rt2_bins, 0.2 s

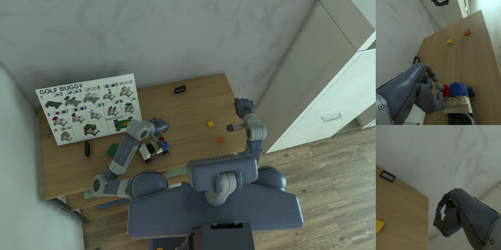R 521 -208 151, 50 0 -87, 86 9 50, 0, tips 17 40 106, 20 51 108, 7 44 67, -10 42 60, -22 40 55. L 410 166 82, 1 -3 -100, -71 70 -2, 16, tips 17 -26 106, 17 -69 107, 6 -44 71, -10 -41 61, -21 -40 56. Base. Camera -162 173 1268, 46 -11 -88, -6 -99 9

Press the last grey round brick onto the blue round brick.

0 128 128 128 128 128 128 255 128 128 128 128 128 128 128 128 128 128 128 128 128 128 128 128 128 128 128 128 128 213 128 128 128 128 128 128 128 128 128 128 128 129 128 128 129 128 128 128
